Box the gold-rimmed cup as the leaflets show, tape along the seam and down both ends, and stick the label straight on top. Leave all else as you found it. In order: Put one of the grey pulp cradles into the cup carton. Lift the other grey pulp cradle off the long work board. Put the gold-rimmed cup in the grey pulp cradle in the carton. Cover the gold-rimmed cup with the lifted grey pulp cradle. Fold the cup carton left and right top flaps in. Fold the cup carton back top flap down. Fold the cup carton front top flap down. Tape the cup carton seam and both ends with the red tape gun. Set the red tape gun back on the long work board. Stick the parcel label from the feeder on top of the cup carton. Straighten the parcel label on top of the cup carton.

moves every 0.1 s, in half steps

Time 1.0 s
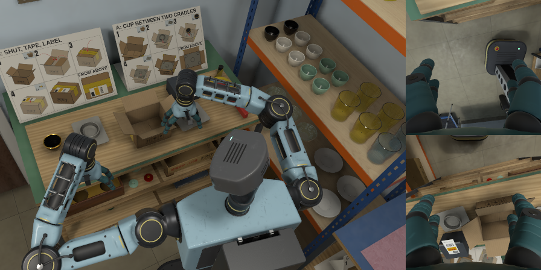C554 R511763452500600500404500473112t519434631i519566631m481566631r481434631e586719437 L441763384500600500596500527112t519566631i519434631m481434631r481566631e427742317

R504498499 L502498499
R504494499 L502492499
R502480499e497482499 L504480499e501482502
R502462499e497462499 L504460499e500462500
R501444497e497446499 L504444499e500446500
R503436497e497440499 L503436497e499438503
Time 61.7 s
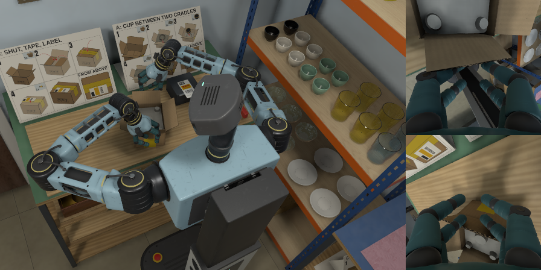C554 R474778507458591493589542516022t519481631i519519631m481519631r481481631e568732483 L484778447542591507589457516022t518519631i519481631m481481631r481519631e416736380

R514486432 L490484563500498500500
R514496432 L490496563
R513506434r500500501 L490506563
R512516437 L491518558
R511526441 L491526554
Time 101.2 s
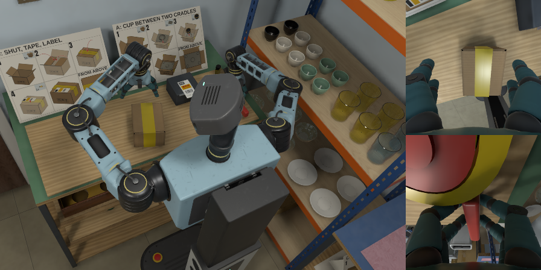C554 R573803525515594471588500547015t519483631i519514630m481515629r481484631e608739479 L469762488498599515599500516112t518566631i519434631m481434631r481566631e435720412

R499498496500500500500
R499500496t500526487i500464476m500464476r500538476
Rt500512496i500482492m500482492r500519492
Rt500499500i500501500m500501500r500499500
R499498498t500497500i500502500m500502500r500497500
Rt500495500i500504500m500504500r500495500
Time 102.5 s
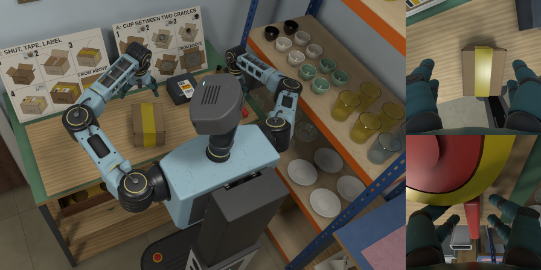C554 R573803525515594471588500547046t519468631i519531631m481532631r481469631e608739479 L469762488498599515599500516112t518566631i519434631m481434631r481566631e435720412

hold
hold
R501498496497500499500
hold
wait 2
R499484496 Lt500498500i500503500m500503500r500497500
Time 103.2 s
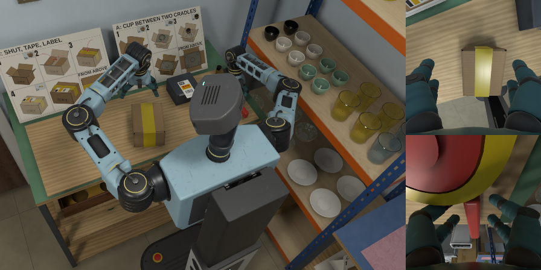C554 R573803525516594470588500548046t519468631i519531631m481532631r481469631e608739479 L469762488498599515599500516112t518566631i519434631m481434631r481565631e435720412

R499466496 Lt500488500i500512500m500513500r500488500
R499434496 Lt500488500i500512500r500488500
R496408495501498502500 Lt500489500i500511500m500512500r500488500
R484392491507486508500 Lt500489500i500511500m500511500r500489500
R467388484517470518500 Lt500488500i500511500m500512500r500488500
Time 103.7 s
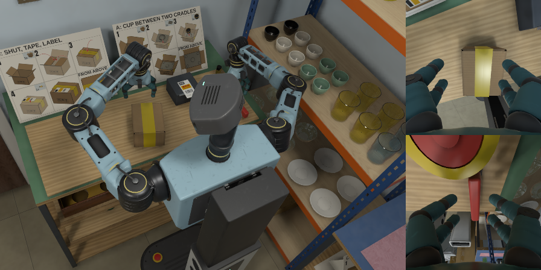C554 R572789524515595472586501551046t519468631i519531631m481532631r481469631e611735479 L469762488498599515599500516082t518549631i519450631m481451631r481549631e435720412

R444394473531446528500 Lt500489500i500511500m500512500r500488500
R424404463542426536500 Lt500489500i500511500m500511500r500489500
R411416457553412537500 Lt500488500i500511500m500512500r500489500
R404428455560406534500 Lt500488500i500511500m500512500r500488500
R401444454564404527500 Lt500488500i500512500m500512500r500488500
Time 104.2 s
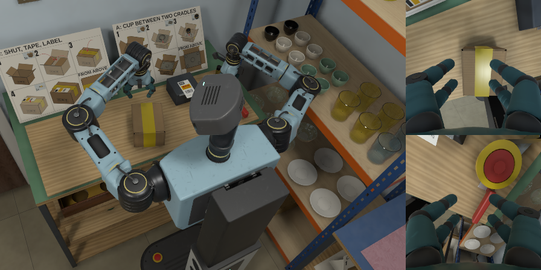C554 R556772519498600509550493587046t519468631i519531631m481531631r481469631e621729475 L469761488498599515599500516048t518530631i519466631m481468631r481532631e435720412

R401460452570404518500 Lt500488500i500512500m500512500r500488500
R399478452573406511500 Lt500488500i500513500m500512500r500488500
R399494452579408502500 Lt500494500i500512500m500507500r500494500
R400510454583412495500 Lt500496500i500506500m500506500r500494500
R402520456583418488500 Lt500498499i500502499m500502499r500497499
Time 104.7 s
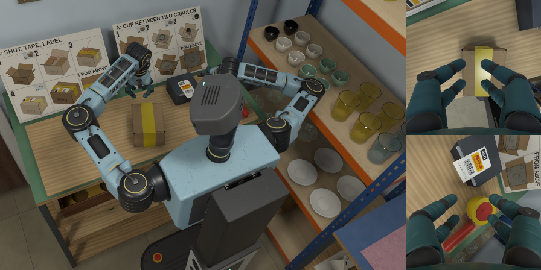C554 R537769512478584550493447585046t519468631i519531631m481531631r481469631e624730472 L469761488498599515599500516021t518518631i519481632m481480631r481520631e435720412

R417520461572434488500 Lt500494498i500506498m500507498r500492498
R436518467556450489500 Lt500499500i500502500m500502500r500498500
R460512476536470494500
hold
hold
